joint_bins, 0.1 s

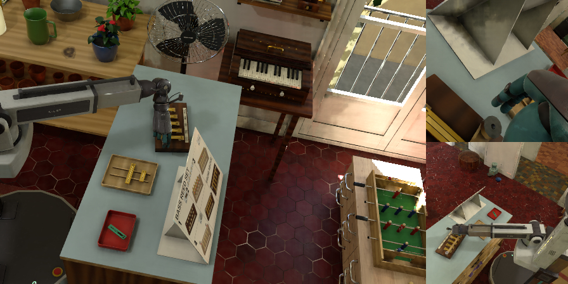R joints -21 83 159 -36 -94 106, 673 108 68, 0 0 -100, 10 -100 0, 60, tips 14 11 122, 24 85 123, 6 85 123, -9 31 78, -18 31 69. Torso joints 692. Base. Camera 529 -1178 1584, 17 63 -75, 98 -10 14

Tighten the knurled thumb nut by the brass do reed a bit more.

127 131 126 125 127 125 165 128 128 128 128 128 128 128 128 128 128 128 128 128 128 128 128 128 128 128
